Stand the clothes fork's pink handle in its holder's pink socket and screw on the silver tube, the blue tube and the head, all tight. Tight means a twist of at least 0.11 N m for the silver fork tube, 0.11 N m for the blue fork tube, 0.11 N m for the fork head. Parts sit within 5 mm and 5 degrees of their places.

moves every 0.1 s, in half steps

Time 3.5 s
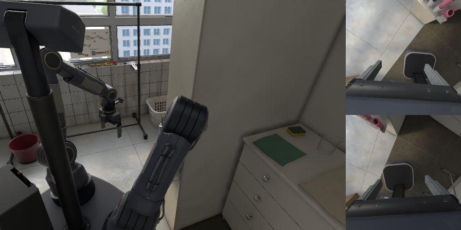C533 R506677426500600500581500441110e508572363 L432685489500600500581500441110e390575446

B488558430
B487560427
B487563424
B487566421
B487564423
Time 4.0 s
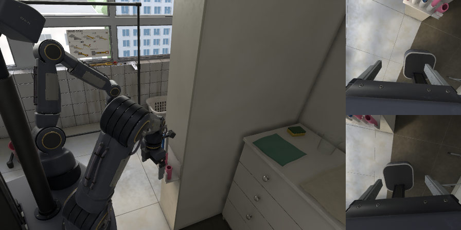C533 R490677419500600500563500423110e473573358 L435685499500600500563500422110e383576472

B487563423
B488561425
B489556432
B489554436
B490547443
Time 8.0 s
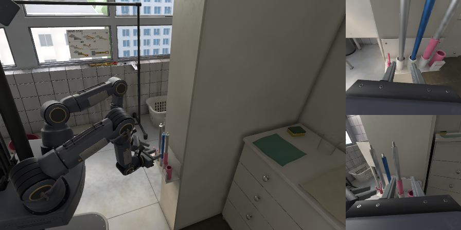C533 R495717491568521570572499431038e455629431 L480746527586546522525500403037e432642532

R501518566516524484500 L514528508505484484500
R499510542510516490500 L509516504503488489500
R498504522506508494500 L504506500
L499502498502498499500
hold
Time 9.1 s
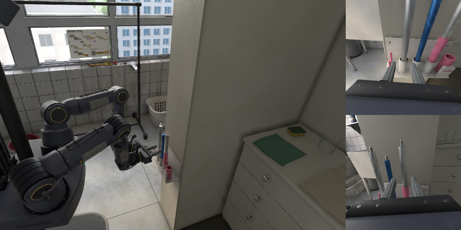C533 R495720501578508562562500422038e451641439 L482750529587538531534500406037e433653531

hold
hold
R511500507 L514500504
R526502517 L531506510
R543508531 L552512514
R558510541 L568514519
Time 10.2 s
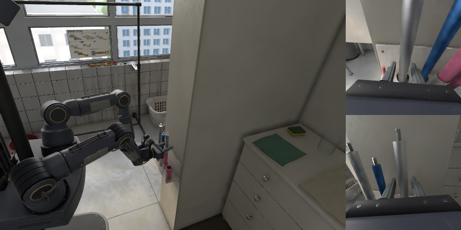C533 R512723514578508562562500422038e452651440 L502755535587537531534500406037e436656528

hold
L499498498
R499498498500500500474 L499498498500500500474
hold
hold
hold
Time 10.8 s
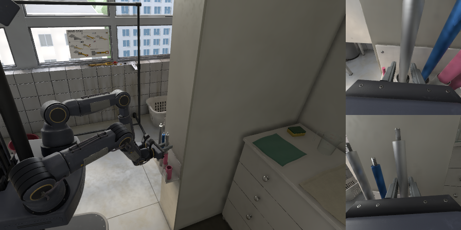C533 R512723514578509562562500422025e452651440 L502755535587538531534500406037e436656528

hold
hold
hold
R499498498500500500490
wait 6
R498480497 L499482498
R498460497 L499460498
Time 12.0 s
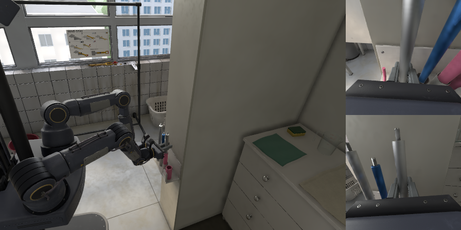C533 R512722514578509562563500422019e452650439 L502754536587538531534500406019e436655528

R499430498 L499430498
R500410500 L499410498
R500398500 L499400498
R499402498 L499402498
R497426499 L501426497
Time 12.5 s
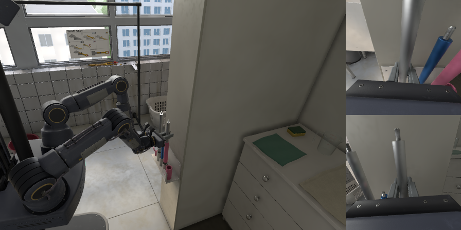C533 R512699514578509562563500422019e451629436 L502731536587538531534500406019e433633528

R499448498 L501448497
R501476497 L499476498
R499492498 L500492500
hold
hold
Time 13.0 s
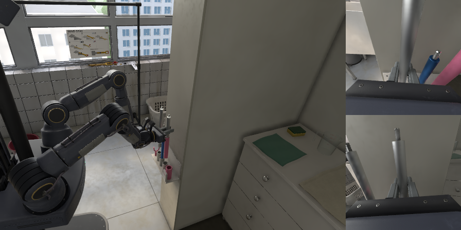C533 R512693514578509562562500422019e450624434 L502724536587538531534500406019e432627528

R504498486
R509498472
R520500454
R525506442 L498494497
R522514446 L495482496
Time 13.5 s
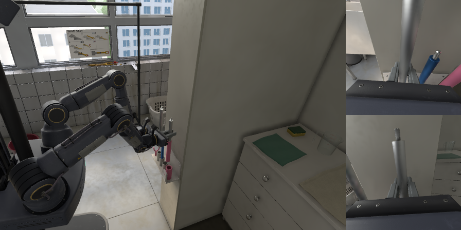C533 R516694505578509562562500422019e454622430 L502724536587538531534500406019e432626528

R514522464 L492464493
R507528480 L485436490500502500500
R501530493 L479412484500504500500
R498530497 L479402480500504500500
R498538497 L481400474502504499500
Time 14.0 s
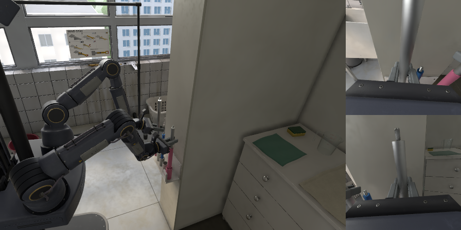C533 R518701501578509562563500422019e457628429 L499708533588538530532500405019e424609525

R499548498 L486406459500504500500
R499560498 L492414445500506500500
R498562497 L504430429500506500500
R498560497 L516444415500506500500
R499546498 L526464407500506500500
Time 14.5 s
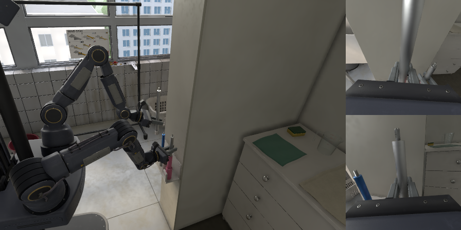C533 R518716501578509562562500422019e458643432 L497686519589538525527500404019e415591515

R499530498 L529478413501504497500
R498518497 L522486433501504497500
R498508497 L514492455
L508494477500502500500
hold
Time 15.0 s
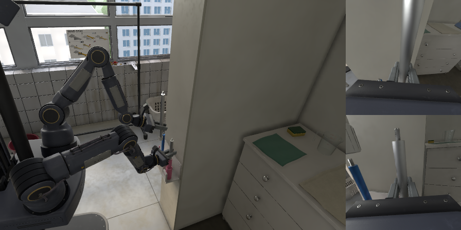C533 R518723501578509562563500422019e458648432 L504681501590537522524500403019e419590507

R499498498
hold
L498496497
L506484494
L517470493
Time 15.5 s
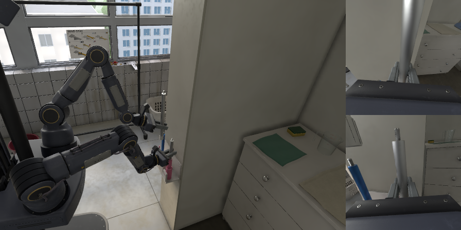C533 R518723501578509562562500422019e458648432 L504680501590537522524500403019e419589506

L532458491
L541454488
L548468487
L546486488
L535500489
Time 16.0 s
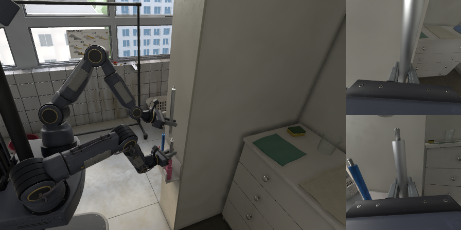C533 R518723501578509562562500422019e458648432 L517672498590537522523500403019e419587502

L523506492
L510508497
L502508499
hold
hold
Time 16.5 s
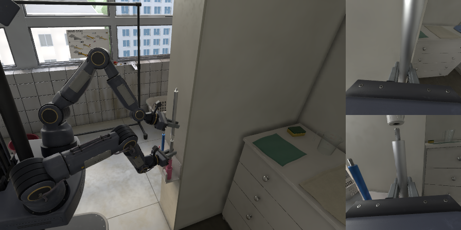C533 R518723501578509562563500422019e458648432 L519674497590537522523500403019e422590501

hold
L498500497
hold
L496502498
L496506498
L499510498
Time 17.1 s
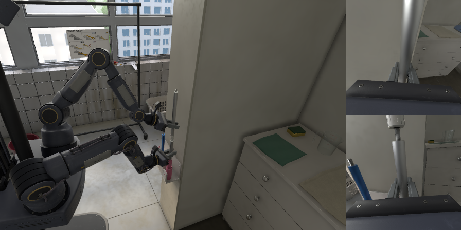C533 R518723501578509562562500422019e458648432 L519675497590537522524500403019e422590501

L499508498
L499508498
L498508497
L498508497
L497508499
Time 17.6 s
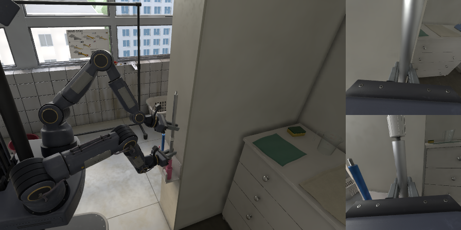C533 R518723501578509562563500422019e458648432 L519678497590537522524500403019e424592501

L497506499
R499498498 L499498498
hold
hold
hold
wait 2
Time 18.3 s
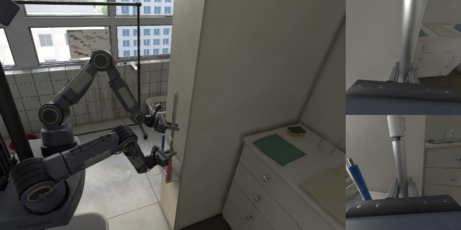C533 R518723501578509562563500422019e458648432 L519678497590537522523500403019e425592501

R497498502500486500500 L497498495500510500500
R493498504500470500500 L498498492500522500500
R491496508500456500500 L500500491501532502500
R489496509502446499500 L499500489501540502500
R486496508502442499500 L497500486501546502500
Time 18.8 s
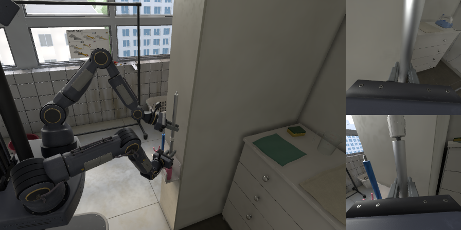C533 R516723502550509586586500449019e463648427 L520678495593537496496499400019e420594512

R485496506500442500500 L497500486501546502500
R486496503502444499500 L495500487501542502500
R486496503502446499500 L493502488500540500500
R488496502502456499500 L492502491500534500500
R491496500502468499500 L491506489501526502500
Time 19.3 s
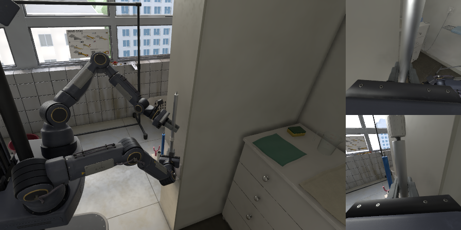C533 R513723503506509599600500494019e466656422 L519678493586537464461500408019e411608536

R493496499502476499500 L494504490501520502500
R496498500500486500500 L497502499
L498500508
R499496498502498499500 L497500499499500498500e501506502
Le508484491
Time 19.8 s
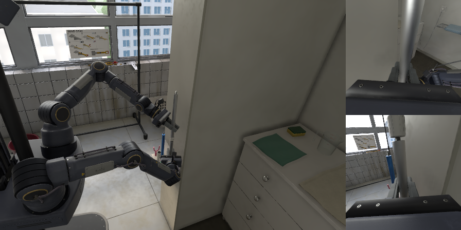C533 R512723504497510599600500503019e466660421 L519678493583537459456500410019e404627549

hold
hold
R499496498502500499513 L497500499500500500513
hold
hold
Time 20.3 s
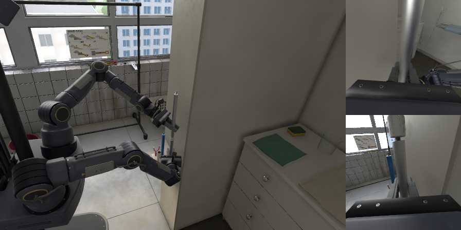C533 R512723503497510599600500503027e466660421 L519678493583537459456500410026e404626548

hold
R496500498503502501500 L499498494
R499498498503506501500 L498492488499498498500e521438463
R501498497500512500500 L499476494497490495500e530386430
R502496496500516500500 L502458503500484491500e519398432
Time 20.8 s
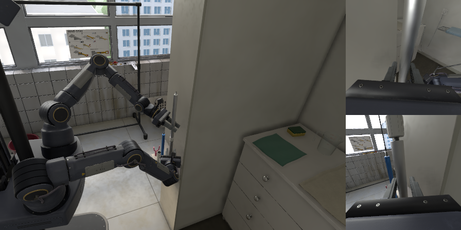C533 R513723503503509600600500497032e466658421 L519675492586534462460500408032e408613541

R502498499500516500500 L501460506498484492500e510434448
R504500500500526500500 L502448503496478489500e511428434
R510496497500538500500e494466510 L502422503495466482500e510412407
R509496492500548500500 L504400507496456477500e504414401
R511498491499554498500 L501396511497450474500e498434411
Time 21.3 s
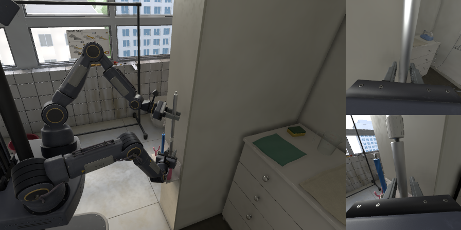C533 R515723503531508595595500468032e465650423 L520658494597521485484500401032e409591520

R512500493499558498500 L501404513500446475500e500452422
R511498491500560500500 L498416513502446478500
R509498488500560500500 L496428509502446483500
R508500486500560500500 L494444510502446487500
R508498486502560499500 L493462508504446491500
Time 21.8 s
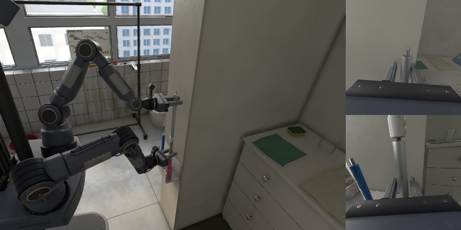C533 R518723500580509559559500419032e460648430 L519635499592501539539500408032e411582501

R508496486502560499500 L494478506502446496500
R506498483500562500500 L493492504502446499500
R504498482500562500500 L491498505500446500500
R502498483502556499482 L490500503500450500480
R499498487502548499500 L491500500500458500500
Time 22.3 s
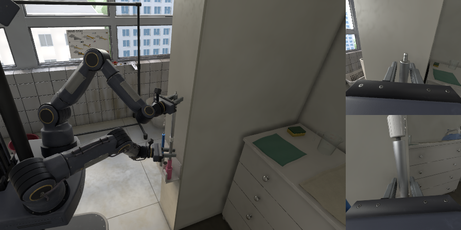C533 R520723496599509508509500400032e451658440 L517634502562500578578500438032e423587487

R499498489500534500500 L493502499499472498500
hold
R499496498499498498500 L500500496500504500500
R499496503499484498500 L503500494500520500500
R499496507502470499492 L507500492500534500500
